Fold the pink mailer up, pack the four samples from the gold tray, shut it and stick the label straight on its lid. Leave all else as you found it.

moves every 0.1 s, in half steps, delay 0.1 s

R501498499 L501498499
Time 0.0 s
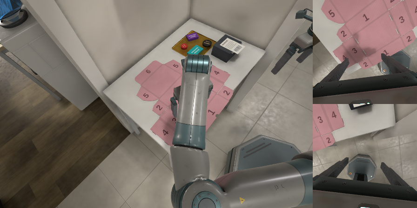C561 R633653372500600500592500539128e707597412 L520660329500600500592500540128e513606245

R501494499 L503494497
R501486499e499490501 L503486497e500486503
R504472499e500476500 L503472500e500472503
R504458499e500462500 L503456500e498458504
R504446499e500452500 L504444499e500450506
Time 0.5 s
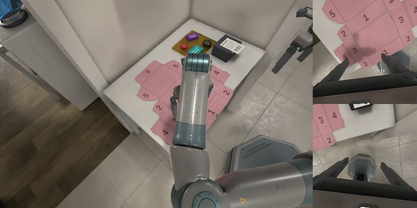C561 R633651372500600500592500539128e707595412 L520657329500600500592500540128e513604245

R501438499e499446499 L503436497e501446504
R501444499e499452499 L501444499e500450503
R501454499e497458500 L501452499e500454503
R503456500e499460501 L503454500e498454504
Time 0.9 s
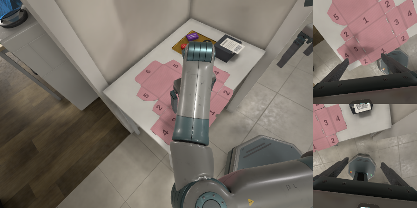C561 R633641372500600500592500539128e708585412 L520647329500600500592500540128e513595245

R503452500e499456501 L503450500e498452504
R504448499e499452501 L503448500e500448503
R503448497e499452501 L501448499e500448503
R503448497e499452501 L501448499e500448503
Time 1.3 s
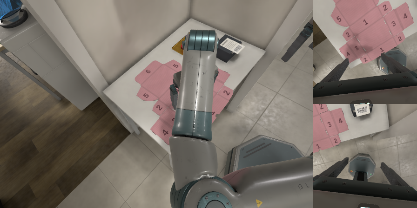C561 R633633372500600500592500539128e707577412 L520639329500600500592500540128e513586245

R501446499e497450500 L503446497e500448503
R503448500e499452501 L504446499e500448503
R503448500e500450500 L504444499e500446503
R504450499e499454501 L503448500e500448503
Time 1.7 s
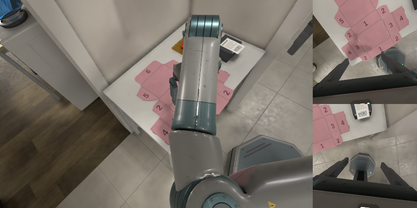C561 R633623372500600500592500539128e707568412 L520630329500600500592500540128e513577245

R504448499e499452501 L503448500e500448503
R503452497e499454501 L501452499e500448503
R501462499e497460503 L503460497e499454501
R501476499e497474503 L503474497e500468503
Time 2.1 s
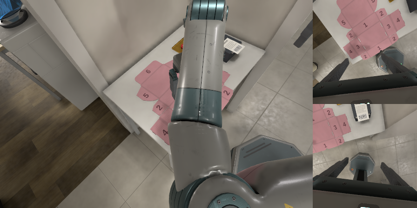C561 R633614372500600500592500539128e708558412 L520621329500600500592500540128e513568245

hold
hold
L503496500
R504496499
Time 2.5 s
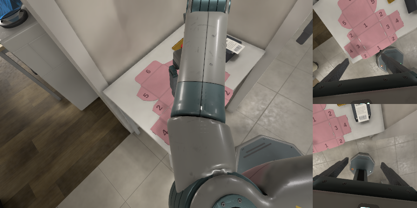C561 R633612372500600500592500539128e707555412 L520618329500600500592500540128e512564245

hold
hold
B500501500
B499505499
